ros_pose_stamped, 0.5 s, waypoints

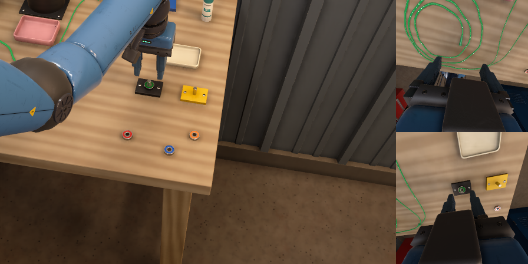R 610 -380 65, 0 0 -100, 0 -100 0, 38. L 531 -32 135, 0 0 -100, 0 -100 0, 94. Camera -72 -514 866, 56 1 -83, 14 -99 8
right_pose: {position: {x: 0.6100, y: -0.3804, z: 0.0651}, orientation: {x: 1.000, y: 0.000, z: 0.001, w: 0.001}}
right_gripper: {position: 0.0376}
left_pose: {position: {x: 0.5310, y: -0.0319, z: 0.1354}, orientation: {x: -1.000, y: 0.000, z: 0.000, w: 0.000}}
left_gripper: {position: 0.0940}

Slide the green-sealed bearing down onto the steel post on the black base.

right_pose: {position: {x: 0.6099, y: -0.3799, z: 0.1043}, orientation: {x: 1.000, y: 0.000, z: 0.000, w: 0.000}}
